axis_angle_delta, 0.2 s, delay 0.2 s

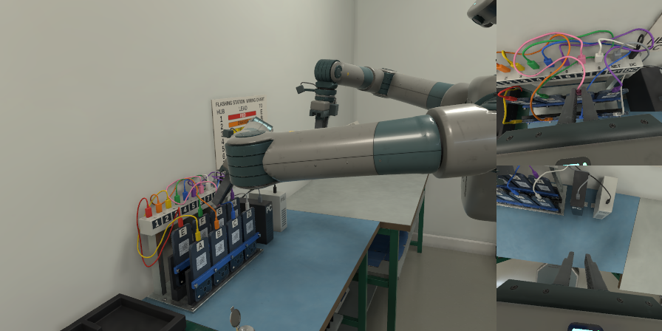R 552 -198 347, 14 1 -99, 0 -100 -1, 27. L 783 72 229, 57 3 -82, 5 -100 0, 12. Base. Camera 151 959 566, 49 -84 -21, -87 -49 -5

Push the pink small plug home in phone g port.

right position: 0.0 0.0 0.0; rotation: 0.61 -0.79 0.00 0.1
left position: 0.0 0.0 -0.6; rotation: -0.08 -1.00 0.02 2.0; gripper: 0.0
base: 0.0 0.0 0.0
